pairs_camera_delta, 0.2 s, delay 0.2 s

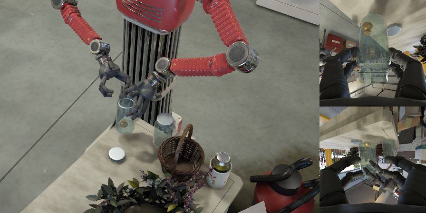R -179 -56 1933, 39 88 -28, 88 -27 38, 48, tips 18 -32 131, 18 32 131, -18 31 131, -18 -31 131. L -135 11 1835, -69 70 17, 43 59 -69, 68, tips 19 44 147, 18 -40 146, -18 -41 147, -18 44 146. Camera 2237, 9 -69 -71

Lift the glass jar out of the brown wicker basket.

R: position x=+0 y=+0 z=+0 rotation rx=+0.0 ry=-0.2 rz=+0.0 grip=-1 thumb thumb_x=+0 thumb_y=+0 thumb_z=+0 index index_x=+0 index_y=+0 index_z=+0 middle middle_x=+0 middle_y=+0 middle_z=+0 ring ring_x=+0 ring_y=+0 ring_z=+0 | L: position x=+17 y=+10 z=+27 rotation rx=+8.0 ry=-5.6 rz=-4.7 grip=-15 thumb thumb_x=+0 thumb_y=-16 thumb_z=-2 index index_x=+0 index_y=+25 index_z=-5 middle middle_x=+0 middle_y=+25 middle_z=-5 ring ring_x=+0 ring_y=-25 ring_z=-4
